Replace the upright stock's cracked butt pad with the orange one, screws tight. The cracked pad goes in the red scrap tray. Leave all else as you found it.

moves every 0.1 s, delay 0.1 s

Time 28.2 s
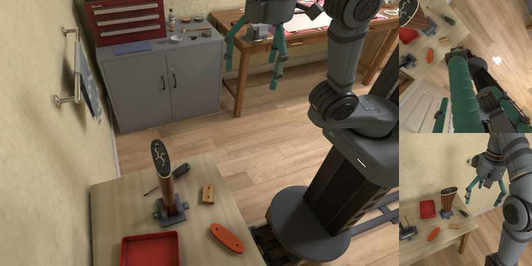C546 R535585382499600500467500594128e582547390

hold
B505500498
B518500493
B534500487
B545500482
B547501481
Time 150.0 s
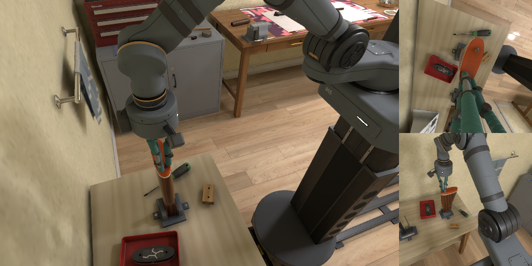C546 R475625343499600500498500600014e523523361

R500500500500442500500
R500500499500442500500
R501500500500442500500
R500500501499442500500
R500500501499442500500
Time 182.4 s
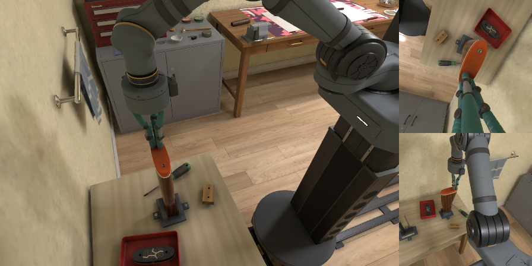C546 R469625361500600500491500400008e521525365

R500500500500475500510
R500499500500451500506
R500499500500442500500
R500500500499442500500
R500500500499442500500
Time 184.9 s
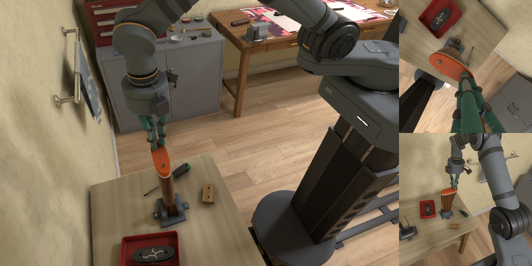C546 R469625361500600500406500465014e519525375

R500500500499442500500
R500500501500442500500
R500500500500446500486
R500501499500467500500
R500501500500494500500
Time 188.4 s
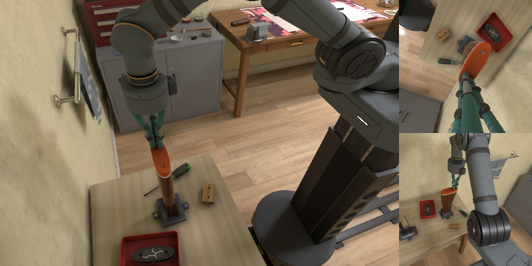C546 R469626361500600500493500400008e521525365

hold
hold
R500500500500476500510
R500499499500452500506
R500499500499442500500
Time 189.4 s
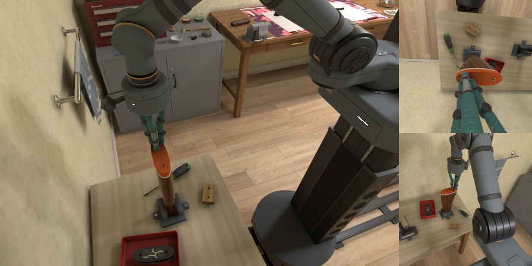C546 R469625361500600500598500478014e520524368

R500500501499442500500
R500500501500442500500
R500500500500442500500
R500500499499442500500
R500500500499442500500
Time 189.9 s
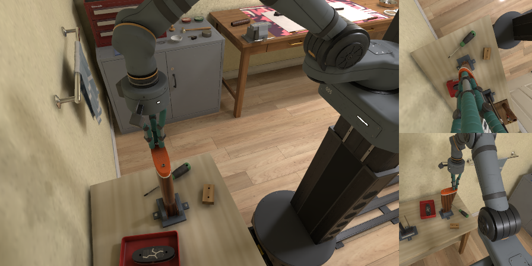C546 R469625361500600500564500577014e520523370

R500500501500442500500
R500500500500442500500
R500500499500442499500
R500500500500442499500
R500500501499442500500
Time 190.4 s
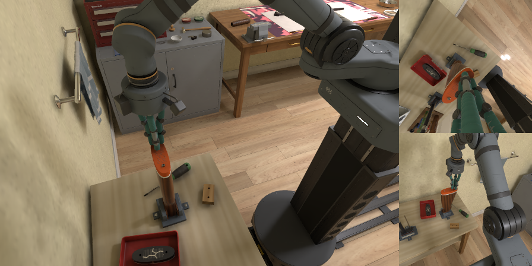C546 R469625361500600500461500592014e519524372

R500500501499442500500
R500500500499442500500
R500500499500442500500
R500500500500442500500
R500500500500442500500
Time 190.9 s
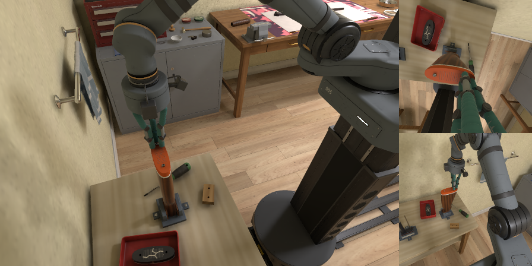C546 R469625361500600500400500508014e519524374

R500500501500442500500
R500500500500442500500
R500500500500442500500
R500500500500442500500
R500500500499446499486
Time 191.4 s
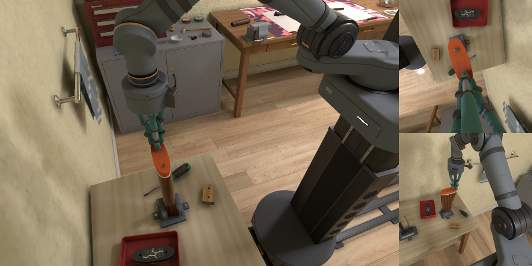C546 R469625361499600500447500415014e519525376

R500501500499467499500
R500501500500494500500
R500501500501524500500
R500501500500547500500
R500501500500556500500
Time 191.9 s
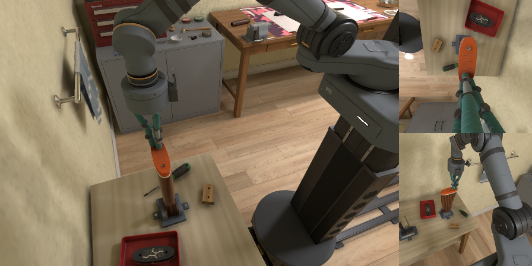C546 R469625361500600500441500419008e519525376

R500501500500558500500
R500501500501558500500
R500501500501558500500
R500501500500558500500
R500501500500558500500
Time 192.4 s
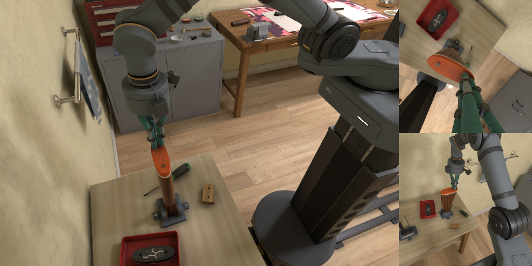C546 R469626361499600500401499515008e519524374

R500501500500558499500
R500501500500558500500
R500501500500558500500
R500501500500558500500
R500501500500558500500
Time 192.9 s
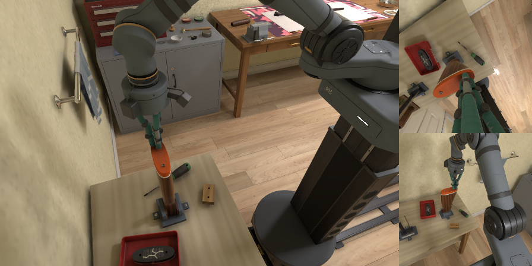C546 R469626361500600500467500595008e519524372

R500501500500557500500
R500501500500557500500e500500500
R500501500500558500500
R500501500500558500500
R500501500500558500500
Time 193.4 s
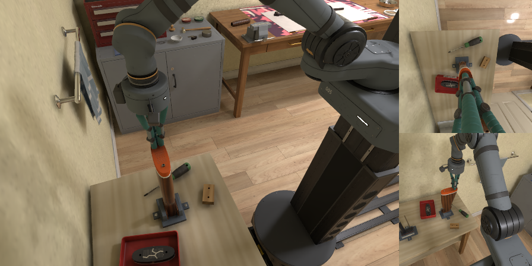C546 R469626361500600499568501573008e519523371

R500501500501558500500
R500501500501558499500
R500501500500558500500
R500501500500558500500
R500501500501558500500
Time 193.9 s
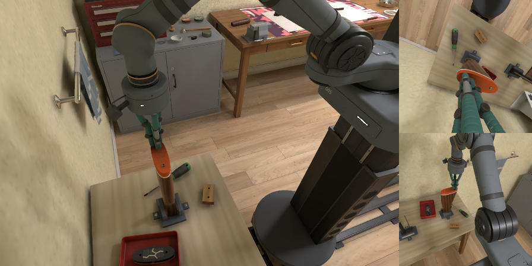C546 R469626361499600499596500473008e520524368

R500501500501558499500
R500501500500558500500
R500501500500558500500
R500501500501558500500
R500501499501554499500
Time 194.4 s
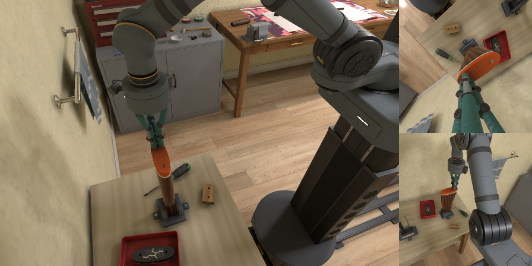C546 R469626361499600500521500402008e521525366

R500501499500533499500
R500501500500512500500
hold
hold
R500500499500475500510
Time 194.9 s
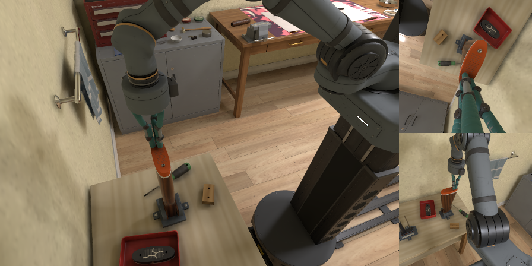C546 R469626361500600500490500400008e521525365

R500500500500451500506
R500499500500442500500
R500499500500442500500
R500500500499442500500
R499500500499442500500
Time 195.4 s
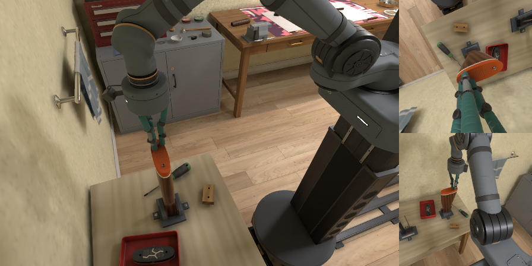C546 R469626361500600500579500439014e520524367

R499500500500442500500
R500500500500442500500
R500500500499442500500
R500500500499442500500
R500500501499442500500
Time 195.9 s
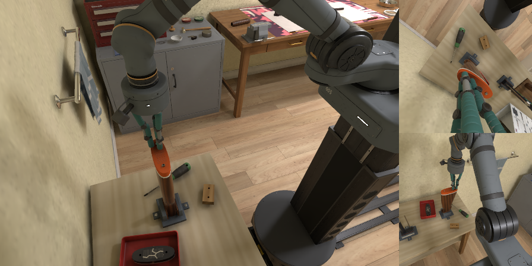C546 R469626361500600500591500542014e520524369

R500500500499442500500
R500500500500442500500
R500500500500442500500
R500500500499442500500
R500500500499442500500
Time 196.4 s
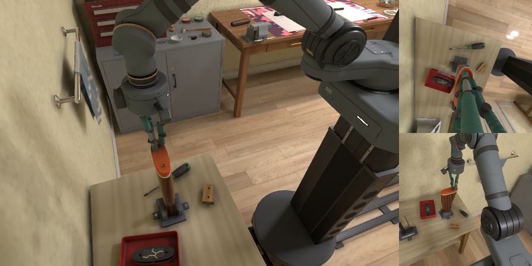C546 R469626361499600500504500600014e519524371

R500500500500442500500
R500500500500442500500
R500500500500442499500
R500500500500442499500
R500500500499442500500
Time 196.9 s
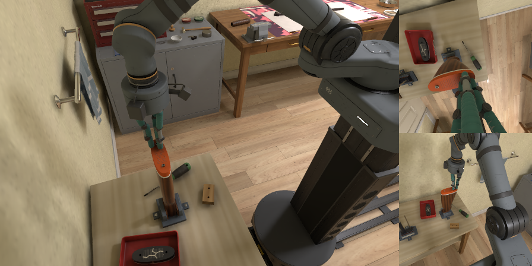C546 R469626361500600500413500550014e519524373

R500500500499442500500
R500500500500442500500
R500500500500442500500
R500500500500442500500
R500500501500442500500
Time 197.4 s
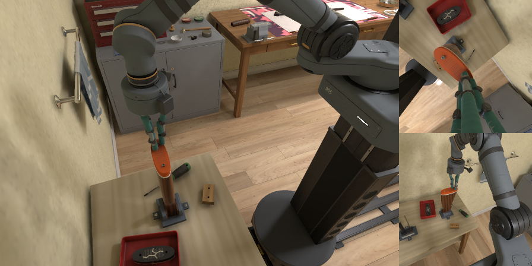C546 R469625361500600500416500446014e519525375

R500500500499442500500
R500500500499446500486
R500501500500467500500
R500501500500494500500
R500501499500524500500
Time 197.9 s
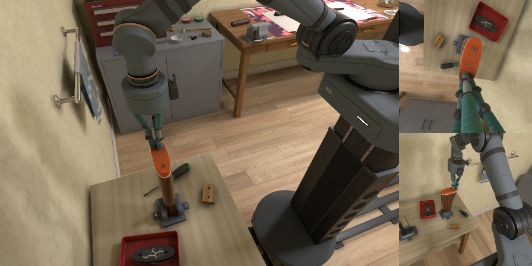C546 R469626361500600500471500404009e519526376

R500500500500546500500
R500500500500556500500
R500500500501558500500
R500500500501558500500
R500500500500558500500
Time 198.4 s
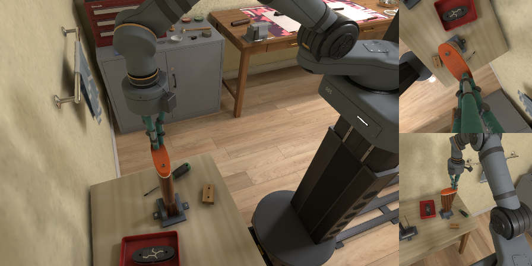C546 R469626361499600500404500471008e519525374

R500500500500558500500
R500500500500558500500
R500500500500558500500
R500500500500558500500
R500500500500558500500
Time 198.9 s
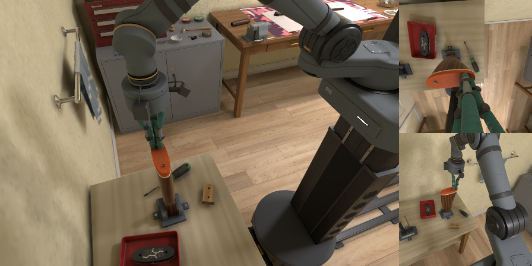C546 R469626361500600500430500572008e519524373

R500500500500558500500
R500500500500558500500
R500500500500558500500
R500500500500558500500e500500500
R500500500500558500500
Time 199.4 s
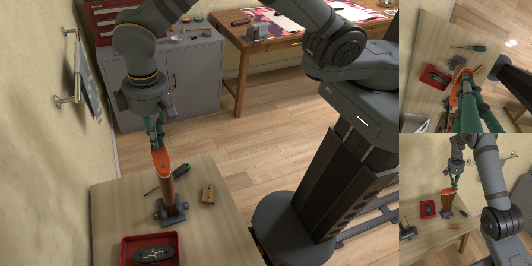C546 R469626361500600500532500595008e519524371

R500500500500557500500
R500500500500558500500
R500500500501558500500
R500500500501558500500
R500500500500558500500
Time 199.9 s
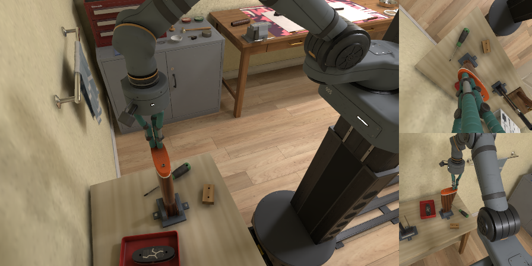C546 R469626361500600500599500516008e520524369

R500500500500558500500
R500500500500557500500
R500500500501557499500
R500500500501558499500
R500500500501558500500
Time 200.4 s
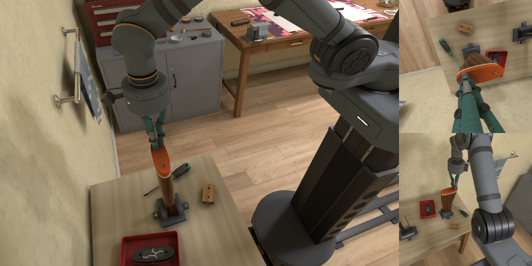C546 R469626361500600500560500420008e520525367

R500500500500558501500
R500500500500554500500
R500500500500534499500
hold
hold
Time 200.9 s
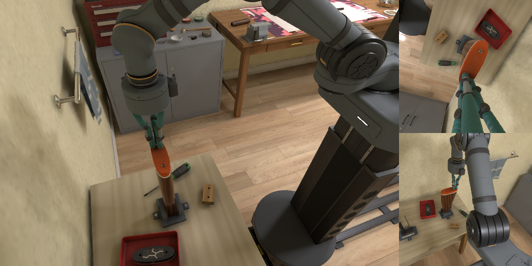C546 R469626361500600499491499400008e521526365

hold
R500500499500476501510
R500499500500452501506
R500499500500442500500
R500500500500442500500
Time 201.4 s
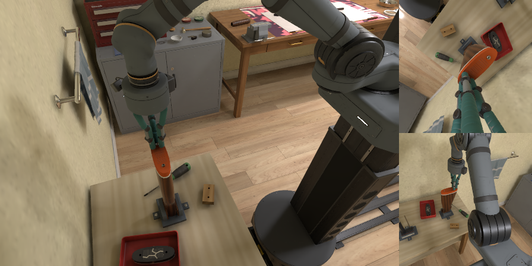C546 R469626361500600500546500411014e521525366

R500500500500442500500
R500500500499442500500
R500500500499442500500
R500500500500442500500
R500499500500442500500
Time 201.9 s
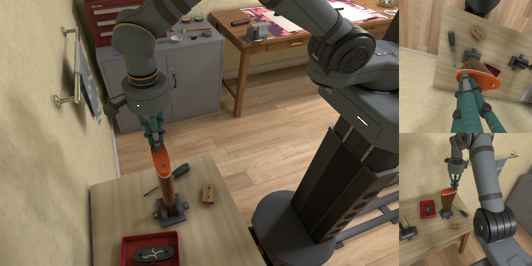C546 R469626361500600500600500500014e520524368

R500500500499442500500
R500500500499442500500
R500500501499442500500
R500500500500442500500
R500500500500442500500
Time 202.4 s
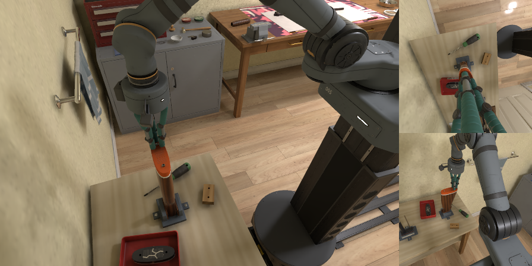C546 R469626361499600500546500589014e520523371

R500500499500442500500
R500500500499442500500
R500500500499442499500
R500500501500442499500
R500500500500442500500
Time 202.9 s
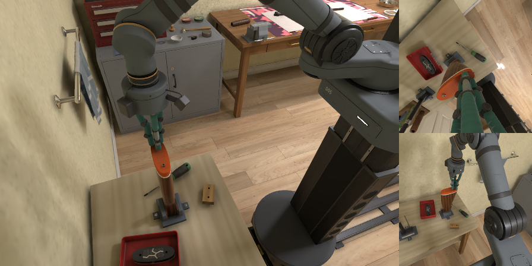C546 R469626361500600500442500582014e519524373

R500500500499442500500
R500500500499442500500
R500500500500442500500
R500500500500442500500
R500500500500442500500
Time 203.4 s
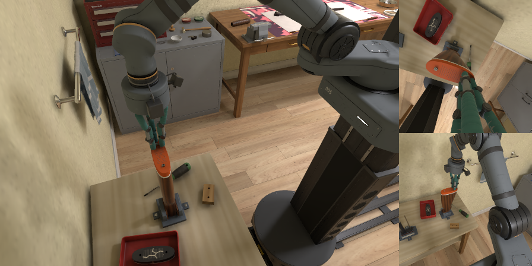C546 R469626361500600500401500486014e519525374

R500500500500442500500
R500500500500442500500
R500500500499442500500
R500501500499447500486
R500501500500468500500
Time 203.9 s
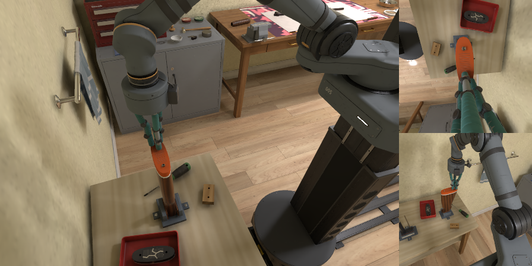C546 R469626361500600500464499407014e519526376

R500500500500493500500
R500500500500523500500
R500500500500547500500
R500500500500557500500
R500500500500558500500
